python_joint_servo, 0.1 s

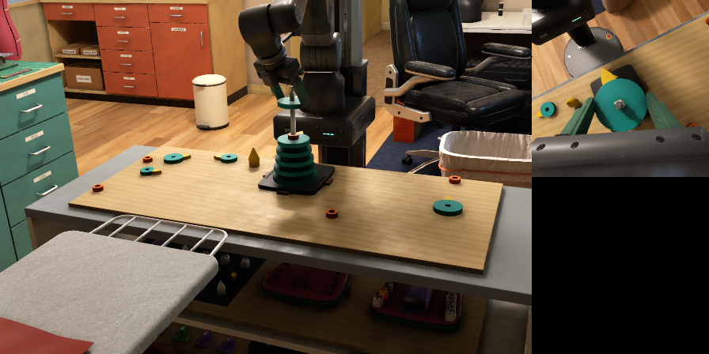R joints -11 38 73 14 93 31, 504 76 236, -44 16 -88, 37 93 -1, 72. Torso joints 498. Base. Camera 1922 642 662, -84 -38 -38, -40 92 -5
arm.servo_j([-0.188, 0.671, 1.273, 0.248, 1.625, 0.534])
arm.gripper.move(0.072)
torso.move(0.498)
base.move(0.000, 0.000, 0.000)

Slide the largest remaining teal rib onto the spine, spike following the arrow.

arm.servo_j([-0.188, 0.725, 1.317, 0.248, 1.529, 0.510])
arm.gripper.move(0.063)
